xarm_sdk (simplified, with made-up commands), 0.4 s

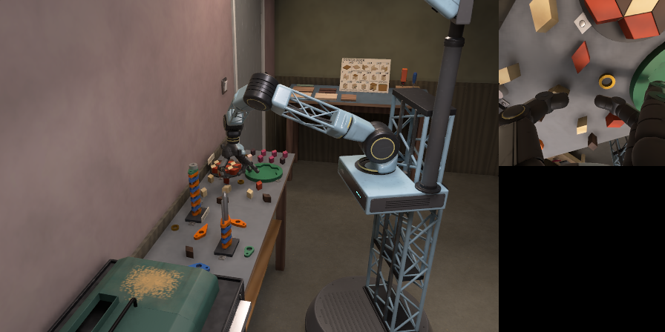R 612 -417 58, 3 14 -99, -87 -48 -9, 41, tips 0 -34 158, 30 119 162, 0 31 160, -30 125 157. Base. Camera 708 1483 1017, -8 -90 -43, -99 10 -2
arm.set_servo_cartesian([612.1, -416.9, 58.0, -174.6, 6.4, -60.4])
arm.set_gripper_position(231)
arm.move_thumb(0.0, -33.6, 157.7)
arm.move_index(30.3, 118.7, 162.2)
arm.move_middle(0.0, 31.1, 159.6)
arm.move_ring(-30.3, 124.5, 157.0)
base.move(0.0, 0.0, 0.0)

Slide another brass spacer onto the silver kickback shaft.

arm.set_servo_cartesian([574.9, -449.2, 24.1, -187.3, 0.5, -59.5])
arm.set_gripper_position(230)
arm.move_thumb(0.0, -33.1, 157.8)
arm.move_index(30.3, 121.7, 159.3)
arm.move_middle(0.0, 31.5, 159.6)
arm.move_ring(-30.3, 124.6, 156.9)
